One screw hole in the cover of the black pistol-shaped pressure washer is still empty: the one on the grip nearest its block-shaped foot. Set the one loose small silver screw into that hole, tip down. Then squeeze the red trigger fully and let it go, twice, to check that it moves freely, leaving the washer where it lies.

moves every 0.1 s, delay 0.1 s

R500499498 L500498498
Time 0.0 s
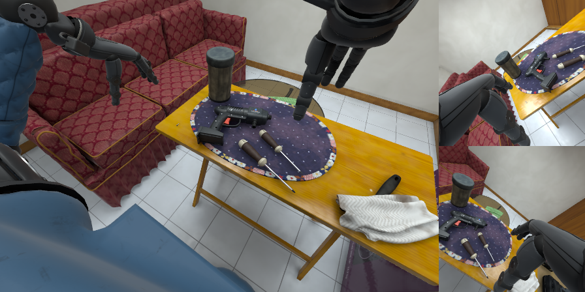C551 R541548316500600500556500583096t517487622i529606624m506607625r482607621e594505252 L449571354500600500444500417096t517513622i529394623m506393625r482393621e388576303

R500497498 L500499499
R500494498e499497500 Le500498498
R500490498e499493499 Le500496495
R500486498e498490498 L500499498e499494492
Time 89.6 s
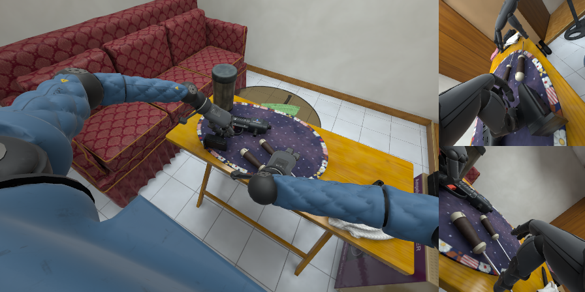C550 R549630333531592523549463579096t517487622i529606623m506607625r482607621e585564265 L504636380516597516406510533004t517468607i525439609m506456575r487460566e421558339

L500498499
hold
Lt500498500i500503500
Lt500495500i499505500
hold
Li499505500
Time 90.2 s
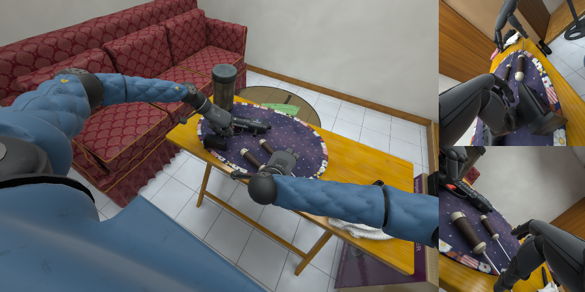C550 R549630333531592523549463579096t517487622i529606623m506607625r482607621e585564265 L504636380516597516406510533000t517464607i525444609m506456575r487460566e421558339

Lt500502500i499505500
Li499505500
Lt501499499i500501498m500500499
Lt501496499i500501498m500500497r500499498
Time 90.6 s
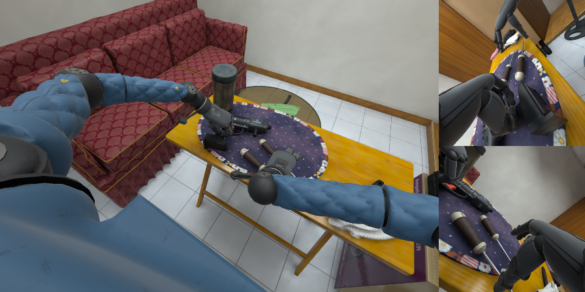C550 R549630333531592523549463579096t517487622i529606623m506607625r482607621e585564265 L504636380516597516406510533000t517465607i524448608m506456574r487460566e421558339

Lr500500497
Lm500500497
Lm500500497r500500497
hold
Lr500499498
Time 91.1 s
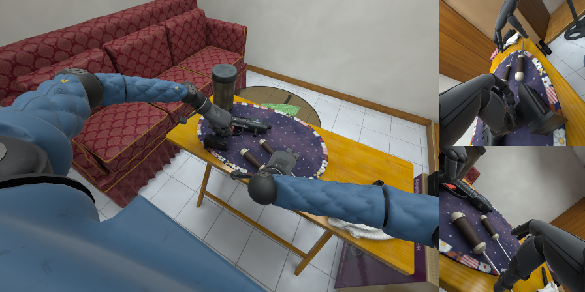C550 R549630333531592523549463579096t517487622i529606623m506607625r482607621e585564265 L504636380516597516406510533000t518464607i524448608m506456569r487460562e421558339

hold
L500497498
hold
L499497498
L498497497499500501500
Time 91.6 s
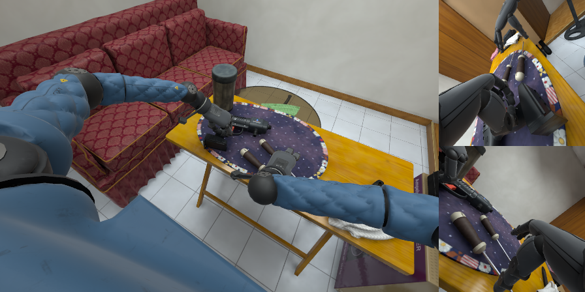C550 R549630333531592523549463579096t517487622i529606623m506607625r482607621e585564265 L504636380516597516406510533000t518464607i524448608m506456569r487459561e421558339

L498497498497500505500
L499497498496500509500
L501498498494500513500
L501499499492500516500
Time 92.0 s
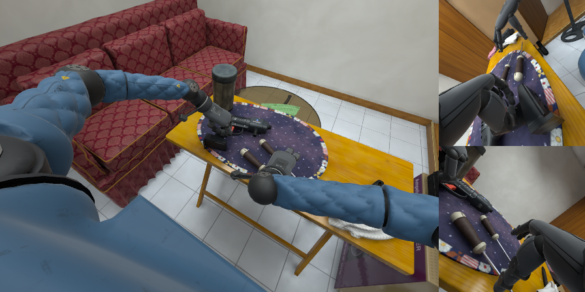C550 R549630333531592523549463579096t517487622i529606623m506607625r482607621e585564265 L503635379507599511406503533000t518463607i524448608m506456569r487459561e426555341

L502499500491501517500
L502499500492500516500
L502498499493500514500
L501499499494500512500
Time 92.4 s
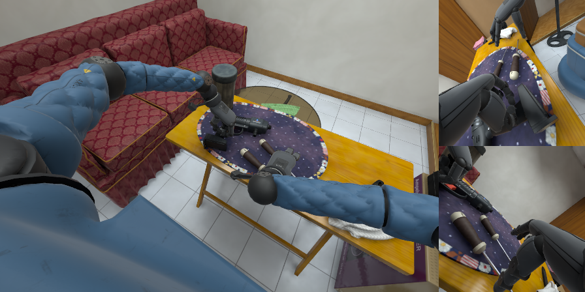C550 R549630333531592523549463579096t517487622i529606623m506607625r482607621e585564265 L502636379483598498407484534000t518463607i524447608m506456569r487459561e439554344

hold
L500499498499500502500
hold
hold
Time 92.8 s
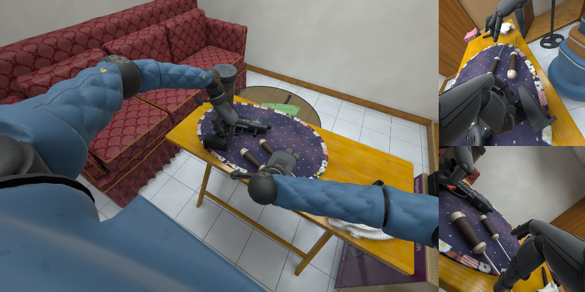C550 R549630333531592523549463579096t517487622i529606623m506607625r482607621e584564265 L502636379475597494409478535000t518463607i524447608m506456569r487459561e444554345

L500498498503500495500
L500497498505500491500
L498497499506500489500
L499498498505500489500
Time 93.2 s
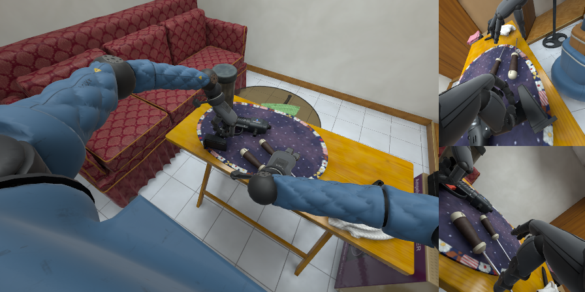C550 R549630333531592523549463579096t517487622i529606623m506607625r482607621e584564265 L502635379483599499407485534000t518463607i524447608m506456569r487459561e436554344

L500498498503500493500
hold
hold
hold
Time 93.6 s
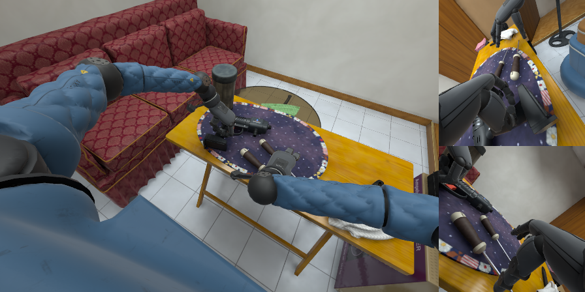C550 R549630333531592523549463579096t517487622i529606623m506607625r482607621e585564265 L503635379491600502406491533000t518463607i524447608m506456569r487459561e433555343

L500499499
L499500499
L500500498
L500500498
hold
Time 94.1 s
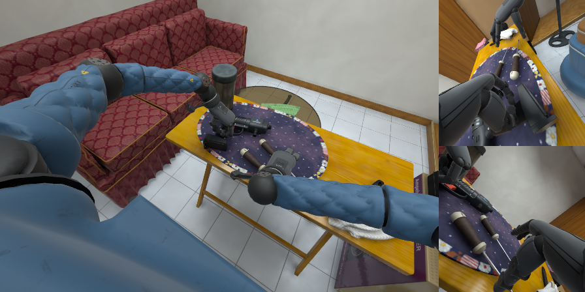C550 R549630333531592523549463579096t517487622i529606623m506607625r482607621e585564265 L503636379491600502406491533000t518463607i524447608m506456569r487459561e433555343

hold
L501498499
hold
L500498499
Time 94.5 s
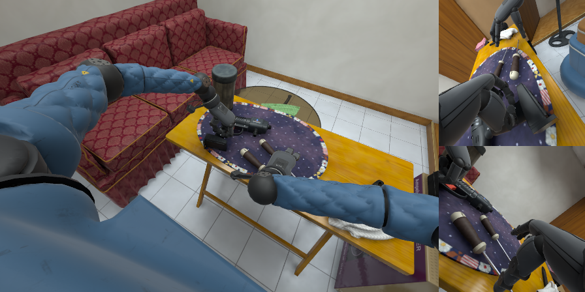C550 R549630333531592523549463579096t517487622i529606623m506607625r482607621e585564265 L503636379491600502406491534000t518463607i524448608m506456569r487459561e433555343

L499498499
hold
L499498497
L500498497
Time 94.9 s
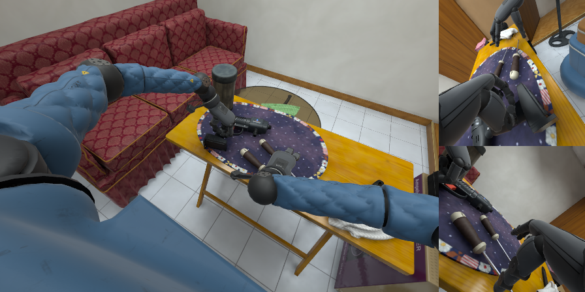C550 R549630333531592523549463579096t517487622i529606623m506607625r482607621e585564265 L502636379491600502406491533000t518463607i524448608m506456569r487459561e433555343

L501498498
L502498499
hold
L500498500
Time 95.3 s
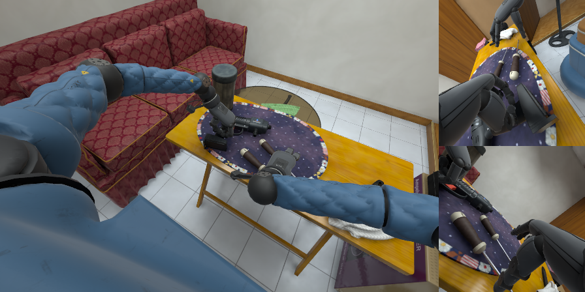C550 R549630333531592523549463579096t517487622i529606623m506607625r482607621e585564265 L503636379491600502406491533000t518463607i524448608m506456569r487459561e433555343

L499498500
L498499499
L498499498
L499498497
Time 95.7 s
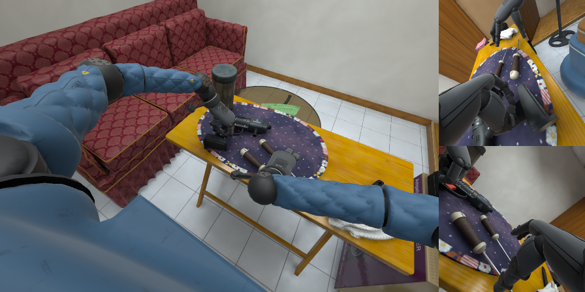C550 R549630333531592523549463579096t517487622i529606623m506607625r482607621e585564265 L502636379491600502406491534000t518463607i524448608m506456569r487459561e433555343

L501498496
L502498497
L503498498
L502498500
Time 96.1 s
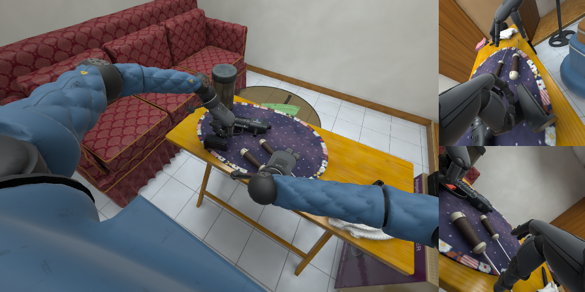C550 R549630333531592523549463579096t517487622i529606623m506607625r482607621e585564265 L503636379491600502406491533000t517463607i524448608m506456569r487459561e433555343

L501498501
L499498501
L498498499
Li500501500
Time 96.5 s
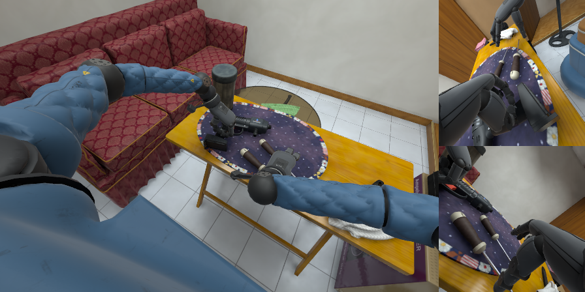C550 R549630333531592523549463579096t517487622i529606623m506607625r482607621e585564265 L503636380491600502406491534000t518463607i524448608m506456569r487459561e433555343

L500499497
hold
hold
hold
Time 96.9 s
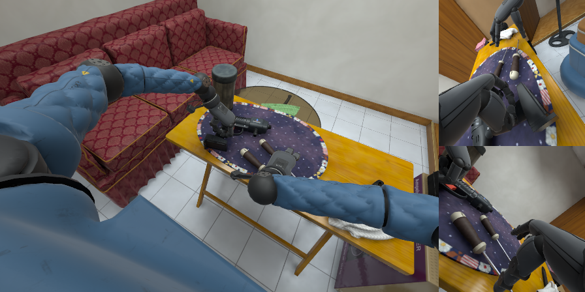C550 R549630333531592523549463579096t517487622i529606623m506607625r482607621e585564265 L503636379491600502406491533000t518463607i524448608m506456569r487459561e433555343

Lt500499500
Lt500500499i500500501
Lt500501500i500499500
Lt500502500i500498500
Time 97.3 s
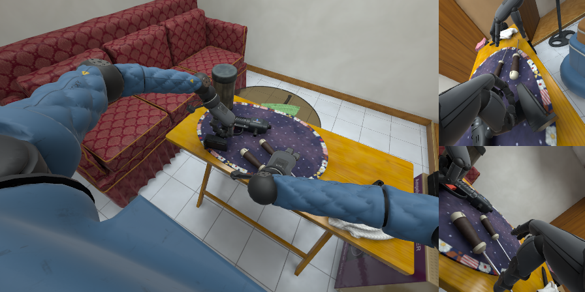C550 R549630333531592523549463579096t517487622i529606623m506607625r482607621e585564265 L503636379491600502406491533000t518463607i524448609m506456569r487459561e433555343

Lt500503500i500497499
Lt500505500i501493500m500500502r500500502
Lt500503501i501493501m500500504r500501504
Lm500500504r500501504
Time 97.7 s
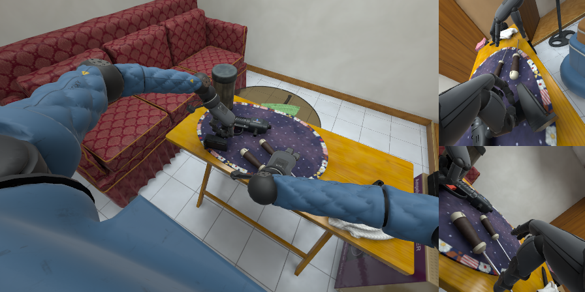C550 R549630333531592523549463579096t517487622i529606623m506607625r482607621e585564265 L503636379491600502406491533002t518467607i525441608m506456571r487459563e433555343

Lm500500503r500500503
Lm500500502r500500502
L500497498
L500496498
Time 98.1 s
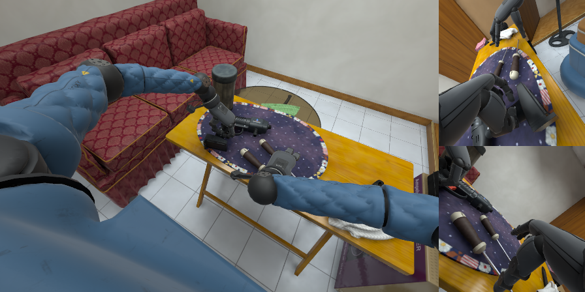C550 R549630333531592523549463579096t517487622i529606623m506607625r482607621e585564265 L503636379491600502406491533003t517468608i525439609m506456574r487460566e433555343

L500494499
L500492499
L501491500
L501490500
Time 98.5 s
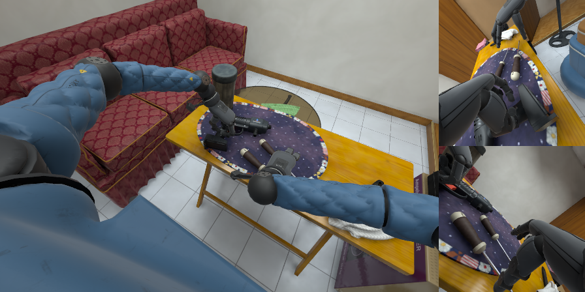C550 R549630333531592523549463579096t517487622i529606623m506607625r482607621e585564265 L503633380491600502406491533003t517468608i525439609m506456575r487460566e433554343

L502489501
L501490501
L501492501
hold
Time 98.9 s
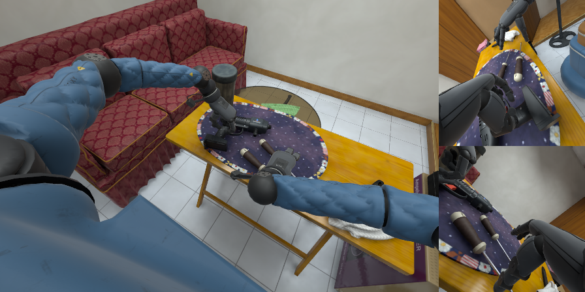C550 R549630333531592523549463579096t517487622i529606623m506607625r482607621e585564265 L503630381491600502406491533003t517468608i525439609m506456575r487460566e433552344

hold
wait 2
L502493502t500503500i500498500
L504486507500499500500t500508500i501492500
L507483514499496498500t500512500i501487500
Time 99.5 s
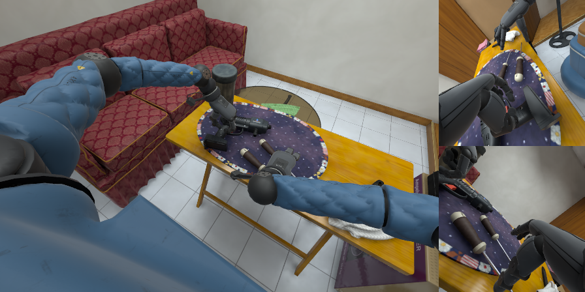C550 R549630333531592523549463579096t517487622i529606623m506607625r482607621e585564265 L504628382491600502406491533007t517470608i525437609m506456575r487460566e434552344

L509485519499494496500t500516503i502484502
L509489520498493495500t500511502
L507493517498492495500t500508502i501493502
L504496509499495496500
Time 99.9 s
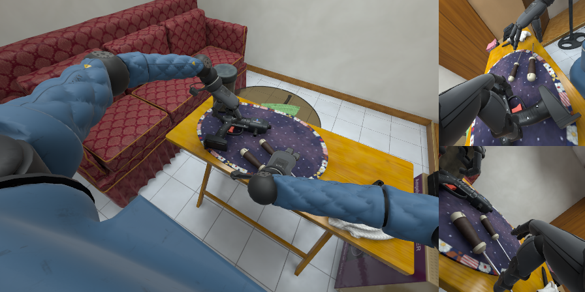C550 R549630333531592523549463579096t517487622i529606623m506607625r482607621e585564265 L508623391498600498403499523030t517485610i527421611m506456575r487460566e439553345

L501498502t500502500
hold
hold
Lt500501501i500499502
Lt500504506i501494508
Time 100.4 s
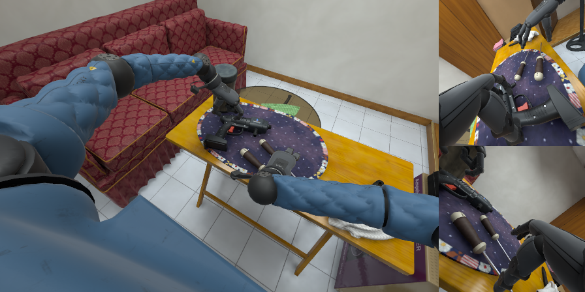C550 R549630333531592523549463579096t517487622i529606623m506607625r482607621e585564265 L508623392500600498402500522033t517487610i527419612m506456575r487460566e440553344

Lt499513512i501485512
Lt500521510i502480509
Lt500519505i501484504
hold
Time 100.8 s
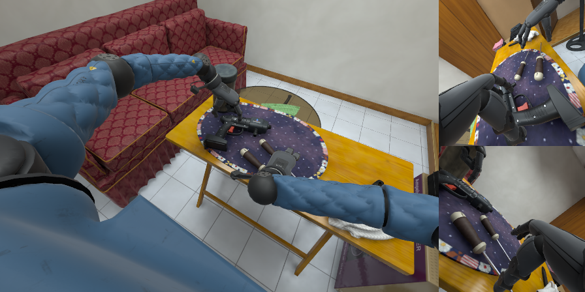C550 R549630333531592523549463579096t517487622i529606623m506607625r482607621e585564265 L508623392500600498402500522064t517507622i529398624m506456575r487460566e440553344

Li500497500
Lt500503500
hold
Lt500490502i500503501
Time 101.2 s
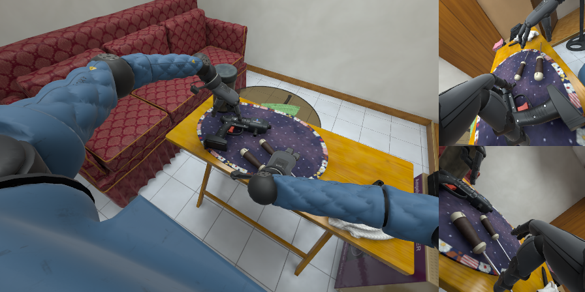C550 R549630333531592523549463579096t517487622i529606623m506607625r482607621e585564265 L508623392500600498402500522070t517513622i529396624m506456575r487460566e440553344

L501500498i499508501
L501502498t500486501i499511500
L500504499i499510499
L500505499
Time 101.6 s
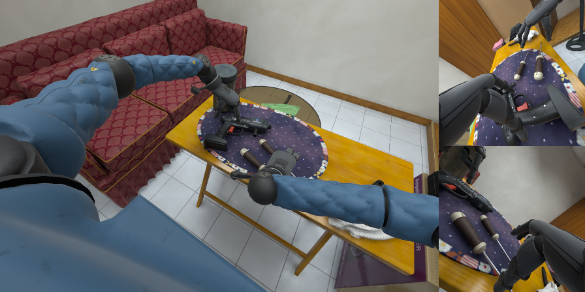C550 R549630333531592523549463579096t517487622i529606623m506607625r482607621e585564265 L508625392500600498402500522050t517499625i528409626m506456575r487460566e441554344

L500506498i500500499
L500506498t500507499i500503501
L499505498t500503499i500501500
L500505499t500499500
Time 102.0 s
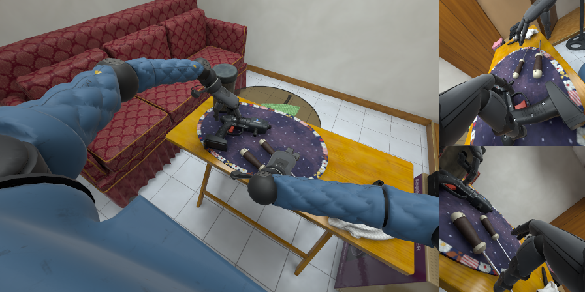C550 R549630333531592523549463579096t517487622i529606623m506607625r482607621e585564265 L508628392500600498402500522050t517501624i527412625m506456575r487460566e442556344

L500504499
L500502498i500499500
L500500498
Lt500499500
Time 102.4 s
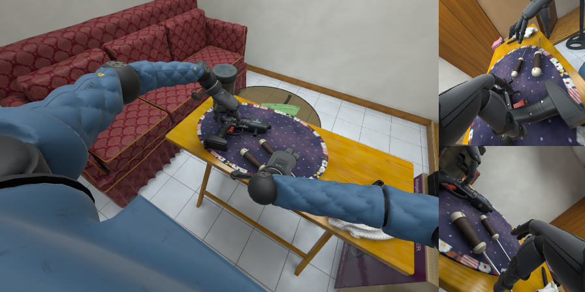C550 R549630333531592523549463579096t517487622i529606623m506607625r482607621e585564265 L508630392500600498402500522048t517498624i527411625m506456575r487460566e443557344

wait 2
L499502498
L499506498
L500508498
L500509498
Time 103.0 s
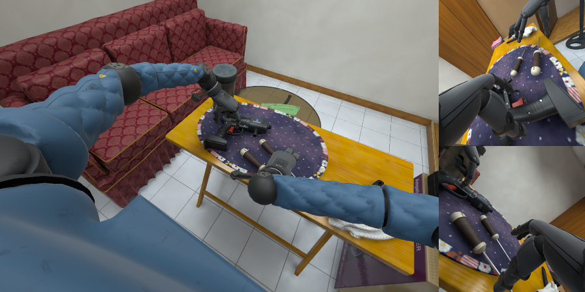C550 R549630333531592523549463579096t517487622i529606623m506607625r482607621e585564265 L508632392500600498402500522047t517497624i527410625m506456575r487460566e444559344

L500510498
L500509498
L500507498
L500505498
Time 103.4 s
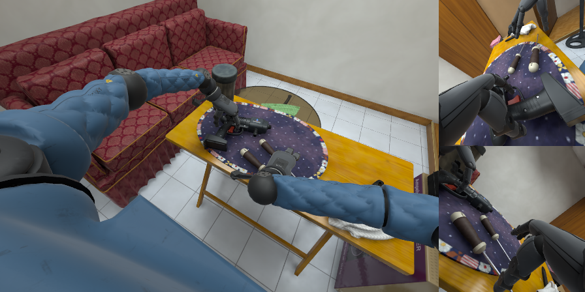C550 R549630333531592523549463579096t517487622i529606623m506607625r482607621e585564265 L508637392500600498402500522047t517497624i527410625m506456575r487460566e446561343

L500502498
hold
hold
Lt500499500i500503500
Lt500493500i499509500
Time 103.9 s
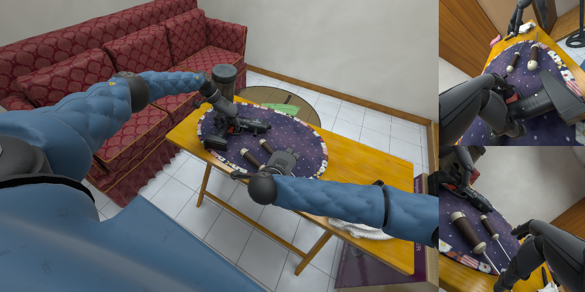C550 R549630333531592523549463579096t517487622i529606623m506607625r482607621e585564265 L508639392500600498402500522047t517497624i527411625m506456575r487460566e447562343

Lt500490500i499512500
Lt500490500i499512500
Lt500501500i500501500
Lt500498500i499506500
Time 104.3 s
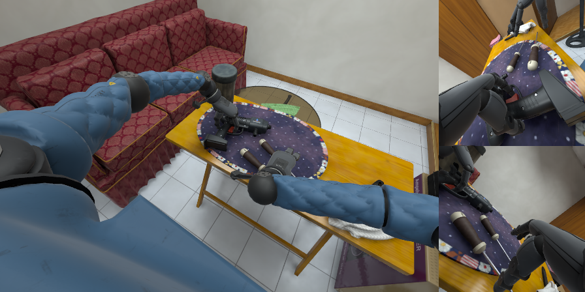C550 R549630333531592523549463579096t517487622i529606623m506607625r482607621e585564265 L508639392500600498402500522036t517491624i527419625m506456575r487460566e447562343

Lt501488499i499515498m500500497r500500497
Lt501477497i498524495
Lt502476497i498524495m500500497r500500497
Lt503472494i498525493m500500497r500500497
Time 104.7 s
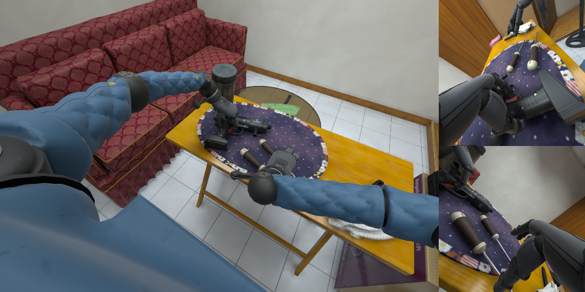C550 R549630333531592523549463579096t517487622i529606623m506607625r482607621e585564265 L508639392500600498402500522030t516487624i526425625m506456572r487460564e447562343

Li498525493m500500497r500500497
Lt504472494m500500497r500500497
L500498499t504473495m500500497r500500497
L499498499m500500497
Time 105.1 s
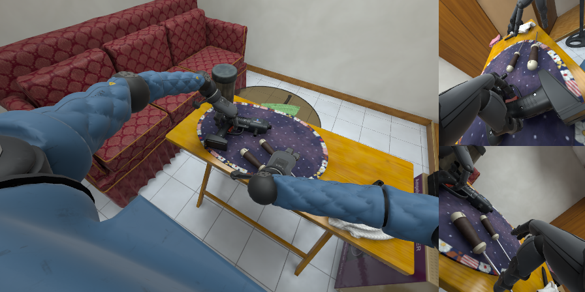C550 R549630333531592523549463579096t517487622i529606623m506607625r482607621e585564265 L508639392500600498402500522029t515486623i526425625m506456567r487460559e447562343

L498498498m500500497r500499498
hold
L498498498t505473495m500499498r500499499
hold
Li498526493r500499499
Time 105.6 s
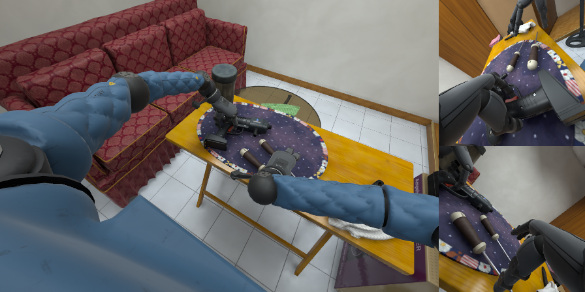C550 R549630333531592523549463579096t517487622i529606623m506607625r482607621e585564265 L507639392500600498402500522029t515486623i526424625m506455564r487458557e446562343

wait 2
L500498498t503487498i499514497
Lt500501500i500501500
L501498497t500501500i500499500
Lt500501500i500499500
L500498498t501500500i500501500
